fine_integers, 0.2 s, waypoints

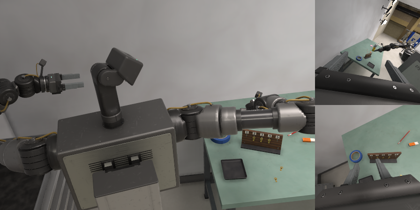R 314 -610 272, 66 -23 -71, -37 -93 -5, 48. L 442 110 569, 13 -98 -17, -98 -15 16, 110. Camera -768 -19 1212, 81 -13 -57, -22 -97 -10
31440,-60979,27203,27613,-5602,11457,4825,44229,10987,56910,15097,-11251,10983,11000

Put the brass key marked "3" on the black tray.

30263,-63109,22356,27490,-6335,9909,4025,44211,10965,56963,15089,-11256,10989,11000
